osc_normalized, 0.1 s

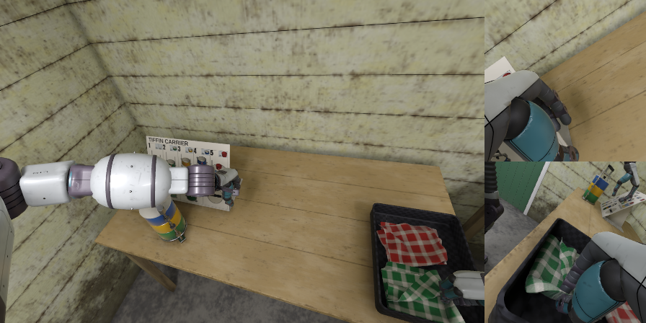R 462 -472 35, 1 14 -99, 9 99 14, 0, tips 22 48 152, 25 68 154, 9 56 79. L 655 202 167, -1 0 -100, -100 2 1, 36, tips 21 -30 153, 30 -86 155, 6 -86 154. Base. Camera 176 -51 858, 67 26 -70, 22 -96 -15

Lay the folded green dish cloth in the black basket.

[-0.003, -0.007, 0.006, -0.008, 0.007, 0.000, 1.00, -0.009, -0.066, 0.038, -0.016, 0.065, 0.041, 0.000, 0.005, 0.014, 0.000, 0.000, 0.000, 0.000, 0.000, 0.000, 0.41, 0.000, 0.000, 0.000, 0.000, 0.000, 0.000, 0.000, 0.000, 0.000, 0.000, 0.000, 0.000]
